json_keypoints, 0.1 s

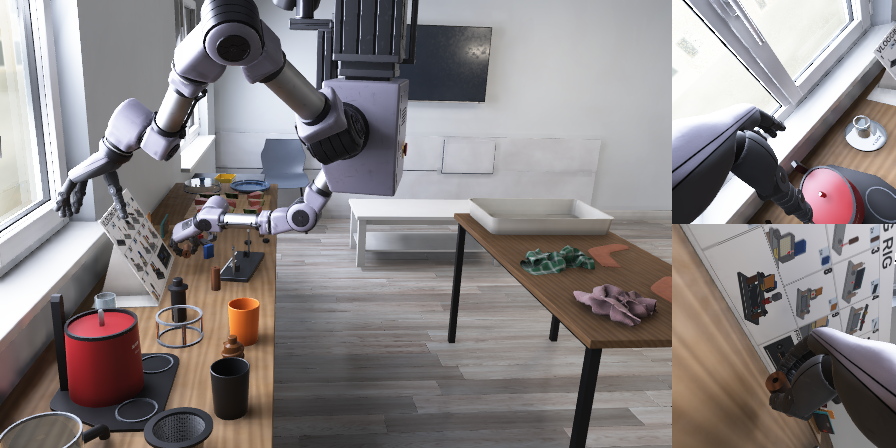R 646 -343 76, 20 -51 -84, 93 36 0, 23, tips 14 25 124, 22 64 126, 5 63 125, -12 42 57, -27 39 52. L 517 347 406, 0 0 -100, -100 0 0, 96, tips 15 12 123, 26 -105 124, 5 -106 125, -16 -106 122, -40 -102 103. Base. Camera -185 1430 743, 17 -95 -28, -98 -18 3
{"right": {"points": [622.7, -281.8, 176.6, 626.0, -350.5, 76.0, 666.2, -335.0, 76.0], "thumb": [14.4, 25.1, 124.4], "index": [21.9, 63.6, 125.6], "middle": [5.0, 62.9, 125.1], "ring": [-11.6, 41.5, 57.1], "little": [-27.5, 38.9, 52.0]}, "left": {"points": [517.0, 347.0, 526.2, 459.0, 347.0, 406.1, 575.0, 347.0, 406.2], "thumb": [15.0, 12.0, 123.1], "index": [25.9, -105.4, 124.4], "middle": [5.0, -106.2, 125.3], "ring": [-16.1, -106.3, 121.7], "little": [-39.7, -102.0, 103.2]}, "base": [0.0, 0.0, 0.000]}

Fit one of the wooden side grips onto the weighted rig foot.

{"right": {"points": [623.0, -288.4, 179.3, 633.8, -351.7, 76.9, 660.5, -341.8, 77.6], "thumb": [17.5, 51.1, 116.3], "index": [20.9, 48.4, 120.4], "middle": [5.0, 53.6, 120.8], "ring": [-11.5, 41.9, 56.2], "little": [-27.3, 39.3, 51.1]}, "base": [0.0, -0.1, 0.000]}
